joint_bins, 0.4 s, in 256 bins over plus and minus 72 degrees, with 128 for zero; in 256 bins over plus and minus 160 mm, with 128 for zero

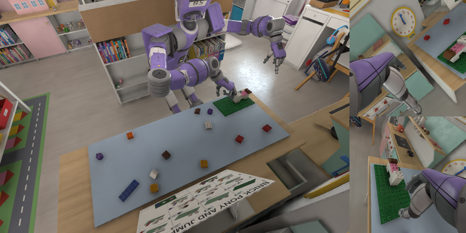R joints 125 43 -100 134 51 -65 67, 432 -27 101, 0 1 -100, 83 56 0, 51, tips 15 14 124, 24 80 125, 7 80 125, -10 40 66. L joints 65 69 -15 114 77 -77 5, 500 311 162, 0 0 -100, -90 43 0, 71, tips 15 12 123, 15 -104 124, 6 -44 74, -10 -41 66. Torso joints 326. Base. Camera 789 -665 753, -51 38 -77, 65 76 -5

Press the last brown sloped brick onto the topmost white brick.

133 144 122 128 147 152 83 135 128 128 128 128 128 128 128 128 128 128 128 128 128 128 128 128 128 128 128 189 128 128 128 128 128 128 128 128 128 128 128 128 128 128 128 128
